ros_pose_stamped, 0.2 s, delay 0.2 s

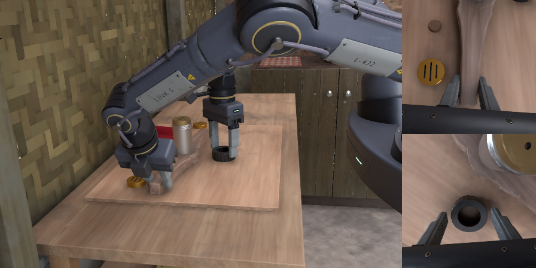R 468 -88 36, 0 0 -100, 64 -77 0, 70. L 590 96 26, -8 -50 -86, -99 16 0, 29. Base. Camera 378 867 390, 14 -94 -31, -99 -14 -5
right_pose: {position: {x: 0.4683, y: -0.0879, z: 0.0361}, orientation: {x: -0.940, y: -0.341, z: 0.001, w: 0.002}}
right_gripper: {position: 0.0699}
left_pose: {position: {x: 0.5902, y: 0.0959, z: 0.0264}, orientation: {x: 0.627, y: -0.734, z: 0.170, w: 0.199}}
left_gripper: {position: 0.0285}
base: {forward: 0.0000, left: 0.0000, turn_left: 0.000}

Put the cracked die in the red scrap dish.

right_pose: {position: {x: 0.4864, y: -0.0834, z: 0.1093}, orientation: {x: -0.940, y: -0.342, z: 0.001, w: 0.002}}
right_gripper: {position: 0.0619}
left_pose: {position: {x: 0.5902, y: 0.0958, z: 0.0265}, orientation: {x: 0.627, y: -0.733, z: 0.170, w: 0.200}}
left_gripper: {position: 0.0002}
base: {forward: -0.0001, left: -0.0002, turn_left: 0.000}
